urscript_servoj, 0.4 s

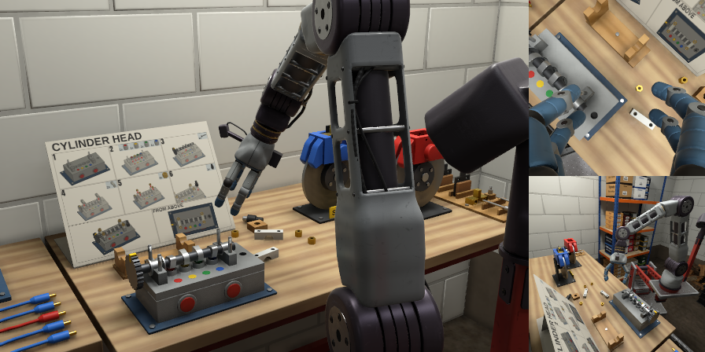R joints 82 11 110 30 50 8, 484 -497 180, 41 -16 -90, -32 -95 2, 82, tips 18 -50 146, 18 49 147, -18 49 147, -18 -49 147. Torso joints 277. Base. Camera 550 650 591, -11 -95 -30, -99 12 -1
servoj([1.4283, 0.1928, 1.9229, 0.5216, 0.8663, 0.1478])
rq_move(89)
set_thumb([0.018, -0.050, 0.146])
set_index([0.018, 0.049, 0.147])
set_middle([-0.018, 0.049, 0.147])
set_ring([-0.018, -0.049, 0.147])
set_torso([0.277])
set_base([0.000, 0.000, 0.0000])

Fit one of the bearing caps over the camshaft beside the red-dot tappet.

servoj([1.6046, 0.2175, 2.1305, 1.2052, 0.5520, -0.2419])
rq_move(86)
set_index([0.018, 0.050, 0.147])
set_middle([-0.018, 0.050, 0.147])
set_ring([-0.018, -0.050, 0.147])
